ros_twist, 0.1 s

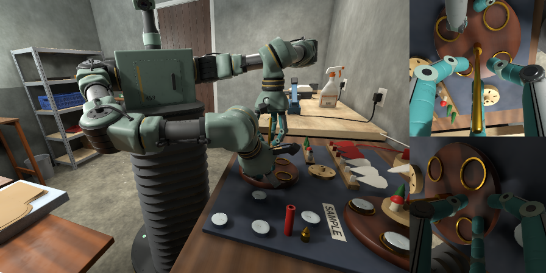R 452 236 52, -26 59 -77, 31 -70 -64, 30, tips 0 -23 146, 20 12 146, -20 12 146. L 390 281 133, 0 0 -100, -37 -93 0, 28, tips 0 22 147, 19 -11 147, -19 -11 146. Base. Camera 832 -74 352, -89 29 -35, 33 94 -6

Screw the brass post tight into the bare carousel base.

right_twist: {linear: {x: 0.000, y: 0.000, z: 0.000}, angular: {x: 0.00, y: 0.00, z: 0.00}}
right_gripper: {position: 0.038}
right_thumb: {thumb_x: 0.000, thumb_y: 0.000, thumb_z: 0.000}
right_index: {index_x: 0.000, index_y: 0.000, index_z: 0.000}
right_middle: {middle_x: 0.000, middle_y: 0.000, middle_z: 0.000}
left_twist: {linear: {x: 0.005, y: 0.001, z: 0.002}, angular: {x: -0.11, y: -0.07, z: 1.70}}
left_gripper: {position: 0.029}
left_thumb: {thumb_x: 0.000, thumb_y: 0.000, thumb_z: 0.000}
left_index: {index_x: 0.000, index_y: 0.000, index_z: 0.000}
left_middle: {middle_x: 0.000, middle_y: 0.000, middle_z: 0.000}
cmd_vel: {linear: {x: 0.000, y: 0.000}, angular: {z: 0.00}}
